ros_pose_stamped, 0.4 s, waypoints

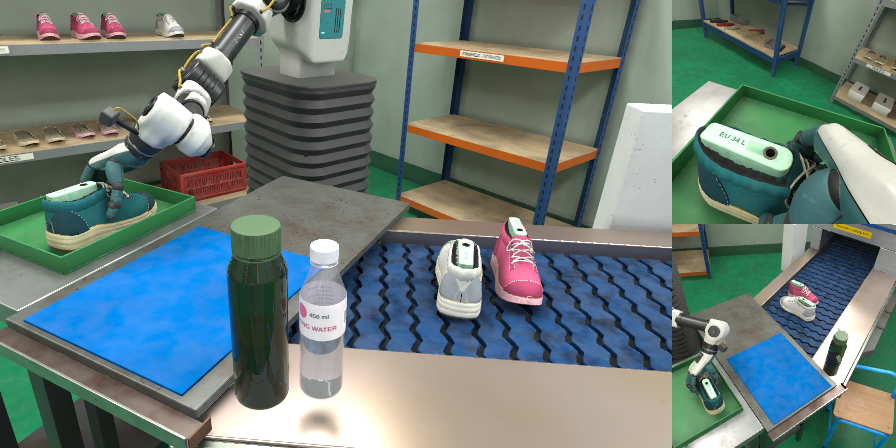R 310 -749 57, 14 -40 -91, -94 -34 1, 61, tips 15 10 125, 21 85 126, 4 86 126, -13 87 121, -27 89 109. Camera 1268 -963 442, -69 59 -42, 64 77 3
pose: {position: {x: 0.3105, y: -0.7487, z: 0.0568}, orientation: {x: 0.801, y: -0.559, z: 0.174, w: 0.125}}
gripper: {position: 0.0608}
thumb: {thumb_x: 0.0152, thumb_y: 0.0096, thumb_z: 0.1247}
index: {index_x: 0.0212, index_y: 0.0846, index_z: 0.1256}
middle: {middle_x: 0.0037, middle_y: 0.0861, middle_z: 0.1257}
ring: {ring_x: -0.0125, ring_y: 0.0874, ring_z: 0.1214}
little: {little_x: -0.0271, little_y: 0.0889, little_z: 0.1093}

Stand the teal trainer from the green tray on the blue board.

pose: {position: {x: 0.3101, y: -0.7486, z: 0.0561}, orientation: {x: 0.798, y: -0.562, z: 0.179, w: 0.122}}
gripper: {position: 0.0612}
thumb: {thumb_x: 0.0152, thumb_y: 0.0072, thumb_z: 0.1247}
index: {index_x: 0.0212, index_y: 0.0795, index_z: 0.1254}
middle: {middle_x: 0.0037, middle_y: 0.0854, middle_z: 0.1257}
ring: {ring_x: -0.0125, ring_y: 0.0840, ring_z: 0.1214}
little: {little_x: -0.0271, little_y: 0.0859, little_z: 0.1093}
